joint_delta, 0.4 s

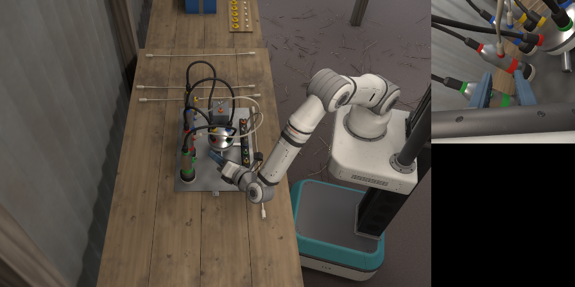R joints -55 52 98 94 -81 21, 561 331 979, 82 -55 -17, -46 -45 -77, 32. Torso joints 531. Base. Camera 332 1122 2057, 18 -61 -77, -96 -28 0

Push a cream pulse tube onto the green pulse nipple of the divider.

R478398620468668537500 B500500500
